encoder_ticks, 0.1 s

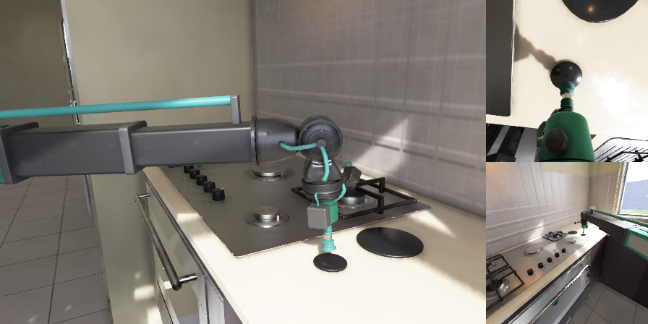R joints 76 92 197 178 0 -86 -65, 260 -849 31, 2 -10 -99, -19 -98 9, 40. Torso joints 592. Camera -312 -927 336, 90 36 -25, 36 -93 -4
2914,3095,197,178,2047,1067,1304,40,592

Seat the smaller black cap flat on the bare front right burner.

2913,3083,206,188,2049,1022,1300,40,592
